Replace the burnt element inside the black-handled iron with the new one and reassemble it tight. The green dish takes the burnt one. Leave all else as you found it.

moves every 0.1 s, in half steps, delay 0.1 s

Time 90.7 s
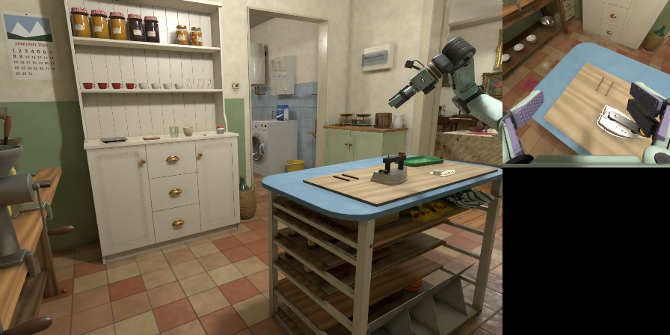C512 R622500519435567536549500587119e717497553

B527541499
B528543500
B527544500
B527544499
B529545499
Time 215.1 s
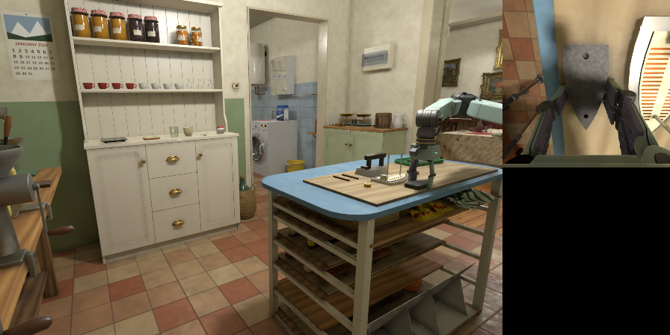C512 R665575528500600500448500586055e734503584

R500490500
R500472500
R500442500
R500416500
R499400501e509464492
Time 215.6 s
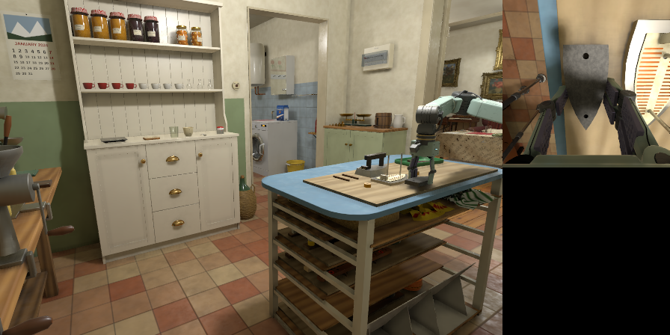C512 R665567528500600500448500586055e735497583

R497398503
R489406515
R478422537
R465446557
R455472575
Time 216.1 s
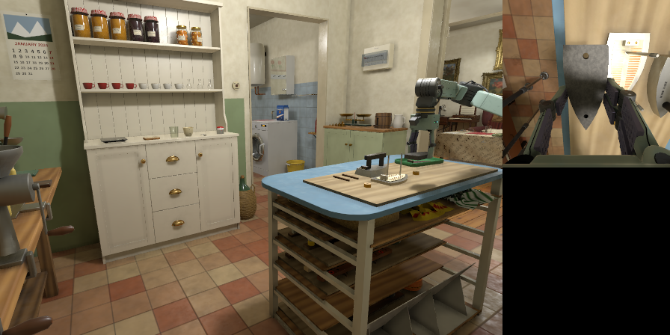C512 R662545532500600500448500586055e737491582

R453490576
R459498570
R470506551
R483516528
R493516510
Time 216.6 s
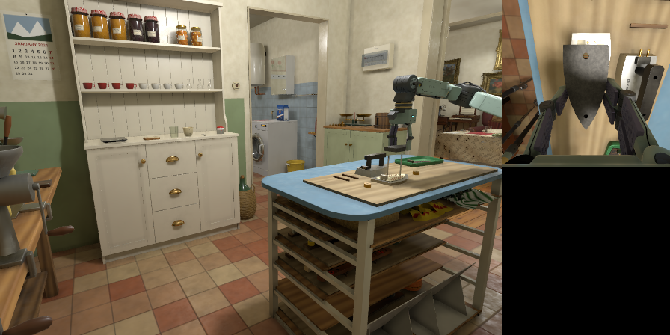C512 R651542550501600500448501586055e735493582

hold
hold
R500496500
hold
R500500500500502500500
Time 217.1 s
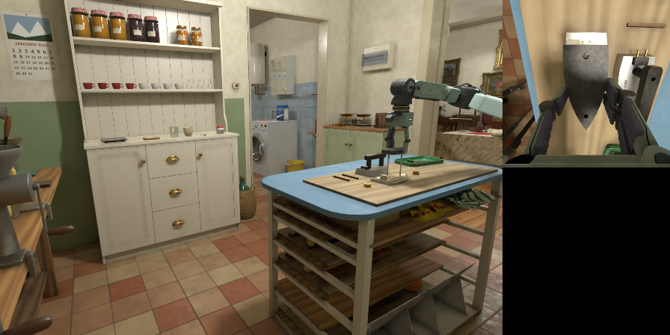C512 R650545552500600500448500586055e735494582

R500506500
R499510499
R500512500
R500520500
R500532500
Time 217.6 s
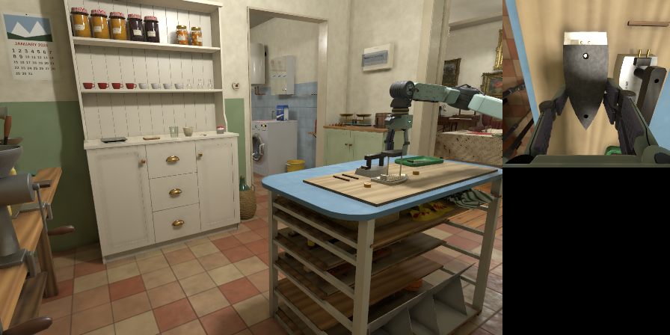C512 R650548552500600500449500586055e734496583

R500546500
R500558500
R501564499
R501566501
R500550500
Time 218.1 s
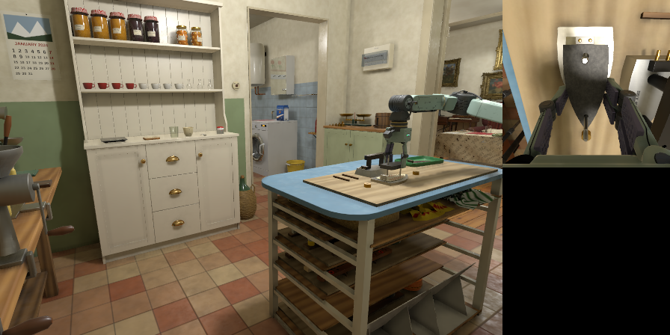C512 R650564552500600500449500586055e734504585

R501530499
R501514499
hold
hold
R500500500500500500517
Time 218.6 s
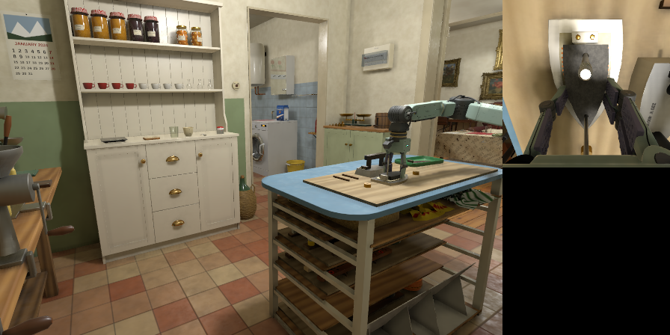C512 R650571552500600500449500586055e734506585

hold
hold
hold
hold
hold
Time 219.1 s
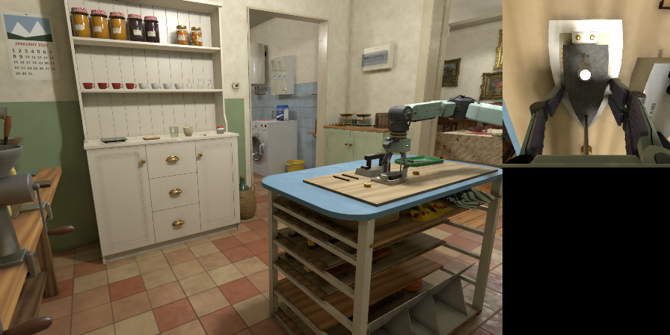C512 R650571552500600500449500586072e734506585

R500490500
R500470500
R500442500
R501418501
R500404500
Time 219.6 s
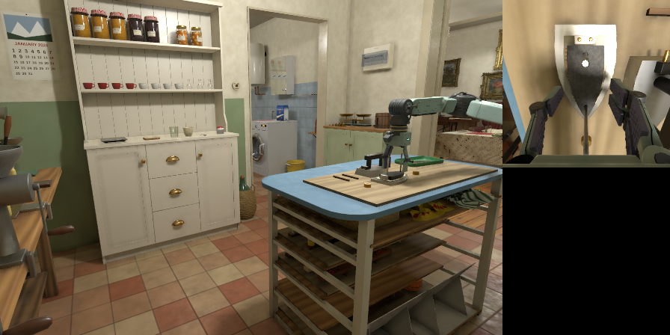C512 R650559552500600500449500586072e734501584

R500402500
R499416507496500504500
R495442517492500512500
R492466533486500522500
R488488546479500532500
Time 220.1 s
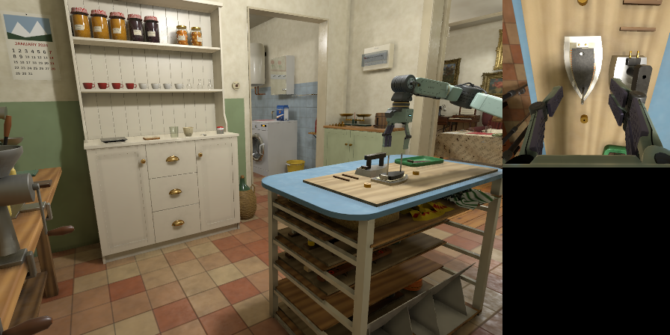C512 R649540554494600496449500586072e737494583

R486498557475500540500
R485500559475500542500
R483500558475500542500
R486498557475500542500
R486498560475500542500
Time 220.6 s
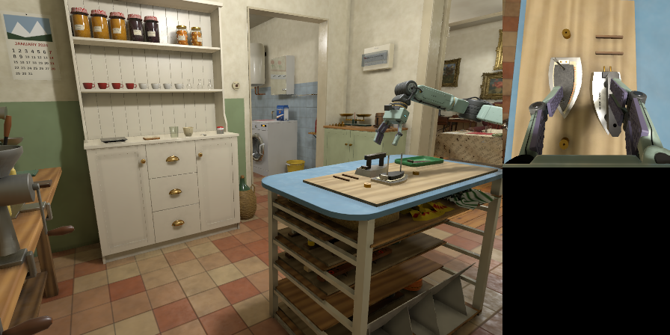C512 R646539569458587475449500586072e756510592

R486498557475500540500
R489500549479500535500
R491500540483500528500
R494498524490500518500
R498500509
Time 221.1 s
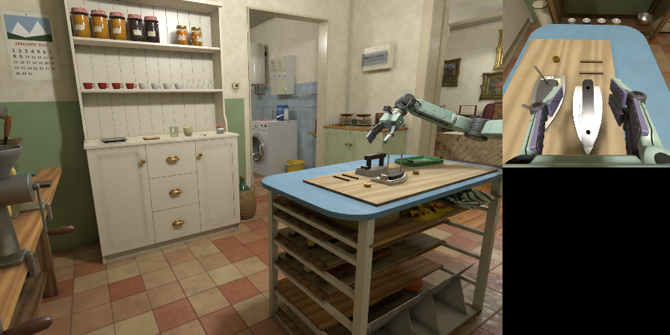C512 R643539583433562459448500586072e766534594

hold
hold
hold
R500524497500500500474
R498550496
R497570497
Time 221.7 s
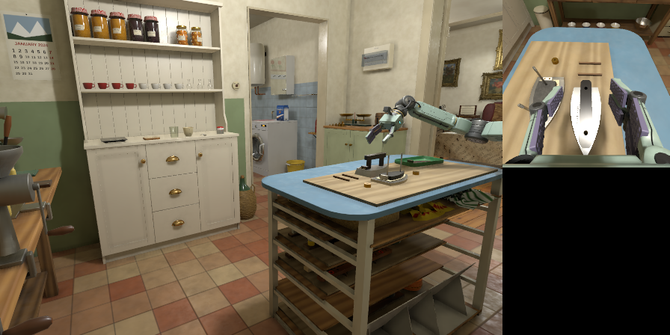C512 R642543583433562460449500586069e767538593

R500580500
R500564500
R500540500
R500518500
hold
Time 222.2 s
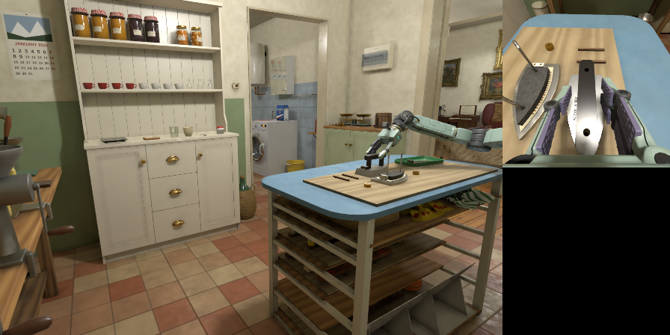C512 R642558583432562459448500586046e769546592

hold
hold
R500498500500500500460
R500498500500500500460
R500500500500500500460
R500500500500500500461
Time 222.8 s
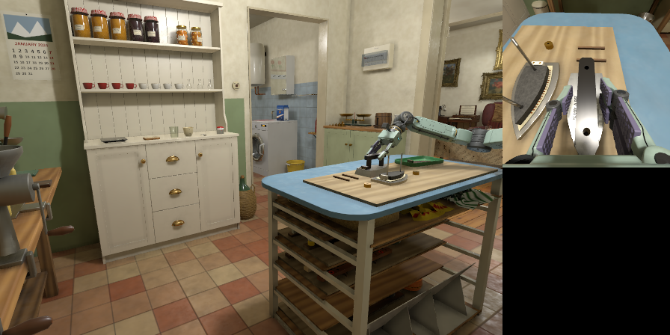C512 R642558583433562460449500586035e769545592

hold
hold
hold
hold
R500488500
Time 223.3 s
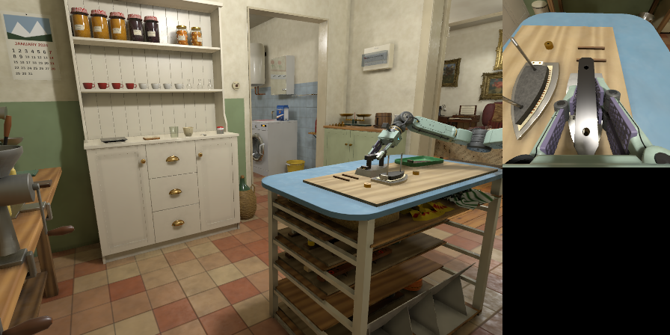C512 R642558583432562460449500586025e769545592

R500468500
R500438500
R501412499
R501394499
R503392494
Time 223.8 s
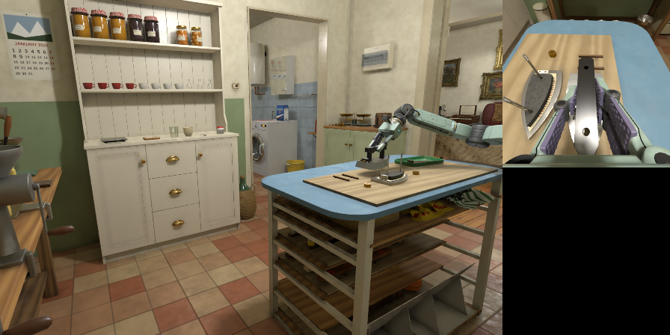C512 R642543583433562460449500586025e766535594

R506410473
R511438443
R517464418
R520486405
R522496404
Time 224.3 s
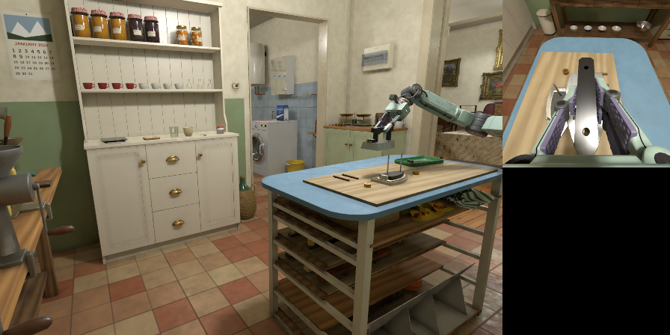C512 R645525569432562460449500586025e768526594

R519502410
R515508430
R508518461
R505518486
hold
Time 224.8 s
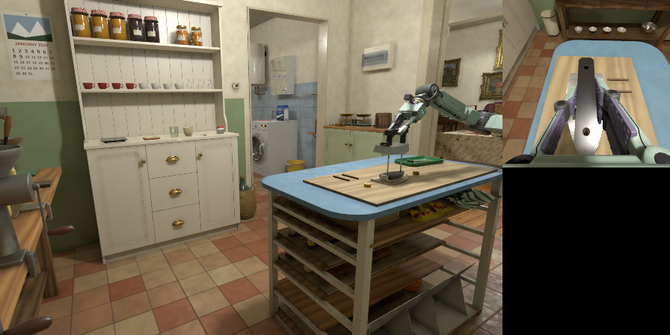C512 R649527551433562460449500586025e770526594

hold
hold
R499514501
R499528501
R500532500
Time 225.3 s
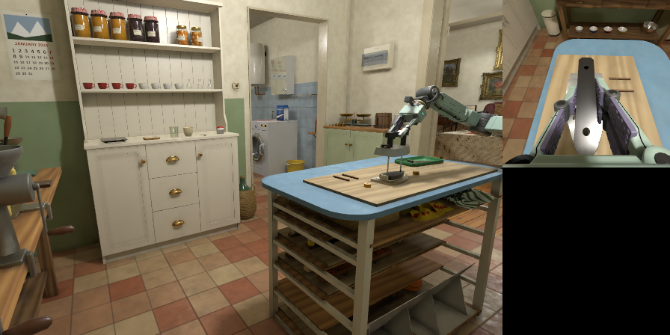C512 R649531551433562460449500586025e771528594

R500528500
R500524500
R500518500
R503514500
R503520500
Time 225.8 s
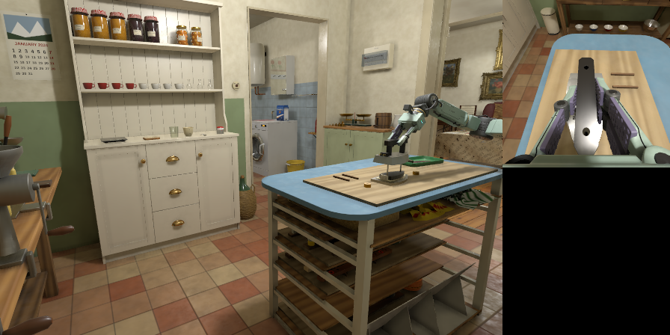C512 R649538551433562460449500586025e772532594

R500536500
R500552500
R500558500
R501558501
R501542501
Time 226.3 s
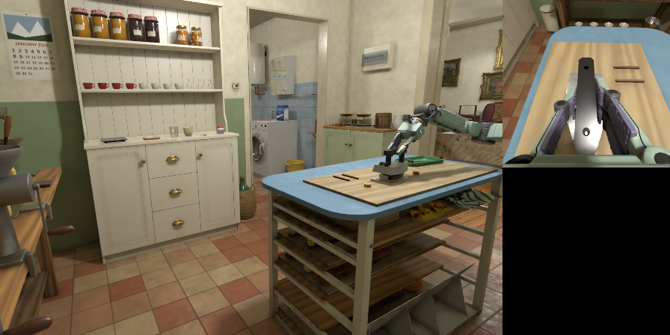C512 R648550550432562459449500586025e775540593

R500522500
R500508500
hold
hold
R501502499500500500520
hold
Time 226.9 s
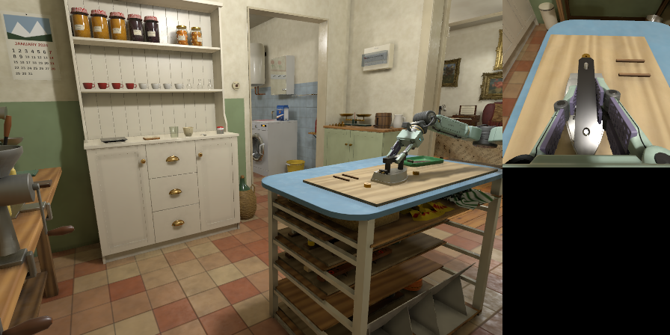C512 R648555551432562460449500586025e775542592

hold
hold
hold
hold
R500486500
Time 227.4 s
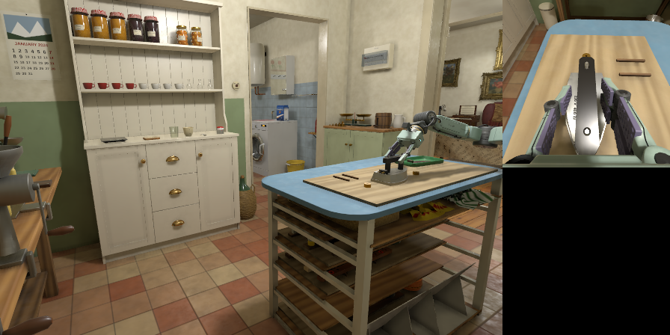C512 R649555550432562460449500586046e775542592

R500464500
R504442504504496498500
R513426509513492498500
R531438520524484494500
R554468532540470488500
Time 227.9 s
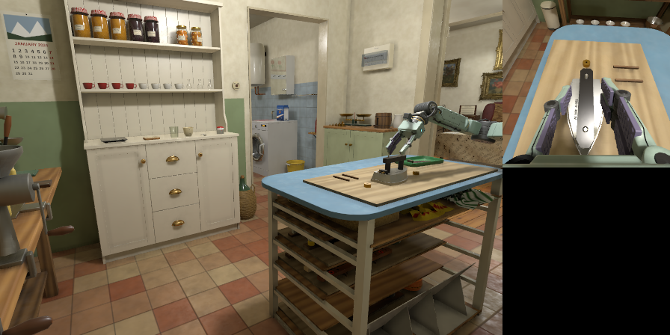C512 R650544551434564460446497584046e774534594

R569494543552460484500
R575504545553454483500
R573508544551450479500
R572514546548448476500
R563526540542446474500
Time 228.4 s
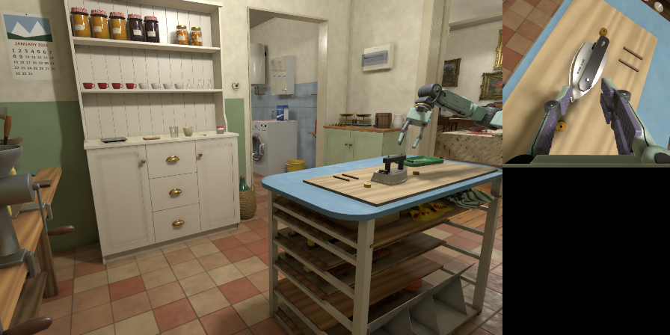C512 R670541563461589476415475546046e778516593

R556542537539444471500
R548558530536442468500
R541570523532444467500
R529570518524456473500
R516562512515472484500
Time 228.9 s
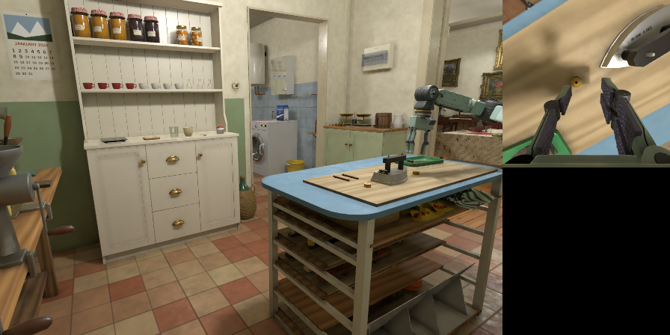C512 R683555571494600496401494491046e773512593

R507544504505488491500
R503518500
hold
hold
R499516501501500501496
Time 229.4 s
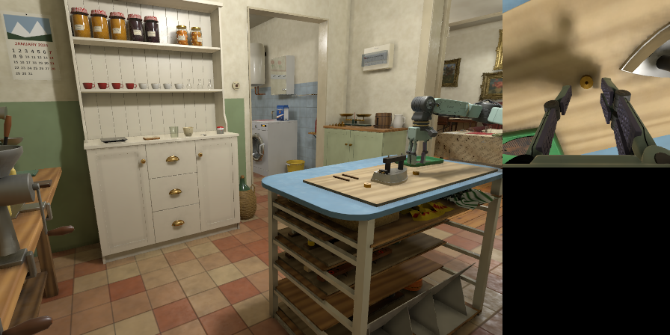C512 R685562572500600499402500482046e772513594

R499534501
R499544499
R499548499
R500538500
R500524500
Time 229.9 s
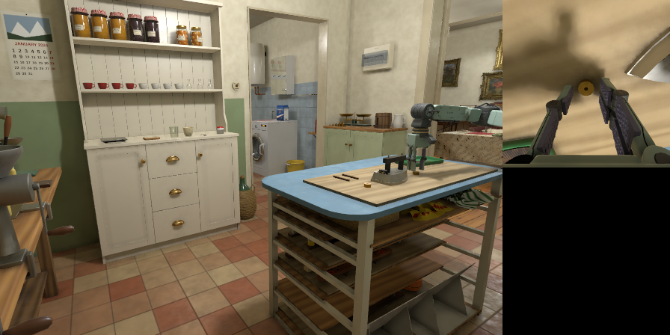C512 R685572572500600500402500482042e772518594

R500512500
hold
hold
hold
R500498500500500500477
hold
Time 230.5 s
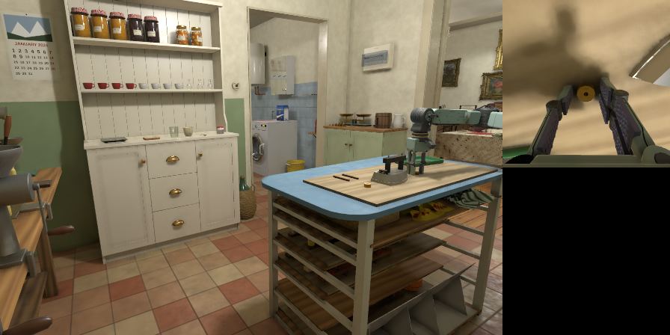C512 R685575572499600500402499482042e772519594

R500500500
hold
hold
hold
hold
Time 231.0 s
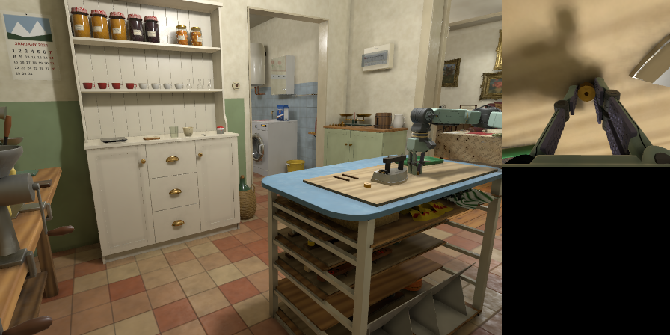C512 R685574572499600500402499482025e772519594

R500500500500500500491
R500488500
R500464500500498500500e496488499
R496434499500482500500e489476498
R488408492499454499500e481458497
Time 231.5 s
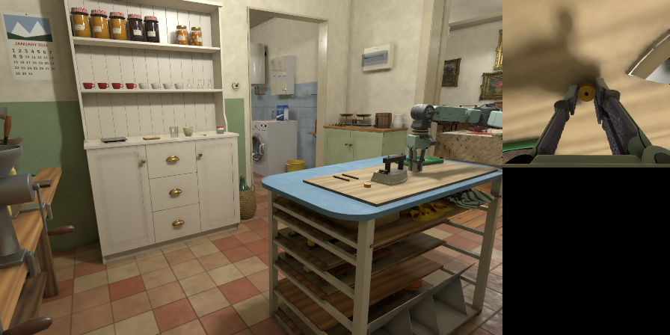C512 R685569572499600500402499480025e772518594

R479398487499430499500e471428490
R469402480501412499500e462418485
R452418470500402500500e444432482
R431444457500398500500e421462483
R418470451500402500500e404492484
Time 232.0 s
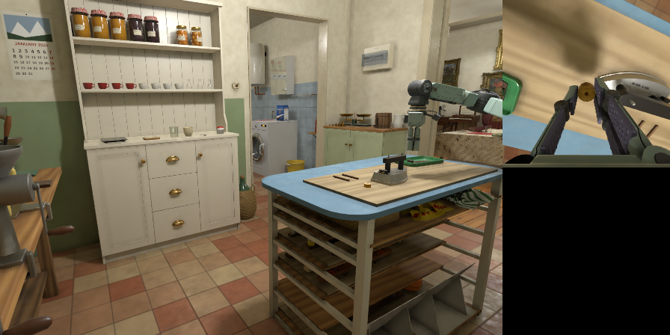C512 R673543565500600499452500412025e758499590

R416490449501414501500e403510483
R434506460501436501500
R462520477501462501500
R487520491499484501500
R497510497
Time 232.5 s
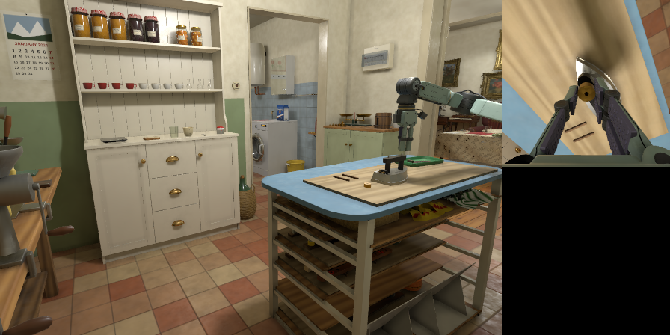C512 R659545557500600500501500400025e741502587

hold
hold
R499502501
R499506501
R500508500
R501510501
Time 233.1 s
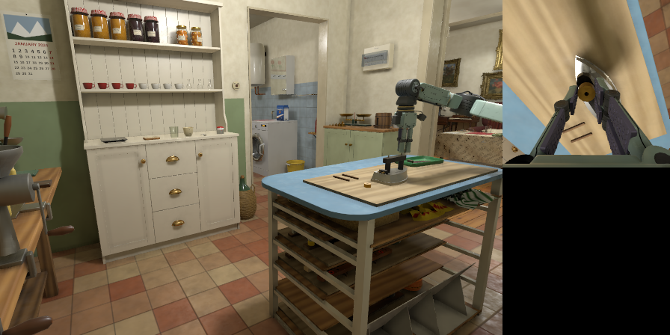C512 R658546557500600500501500400025e741503587

R501510501
R500510500500502500500
R500506500500516500500
R500504500500536500500
R500504500501568499500
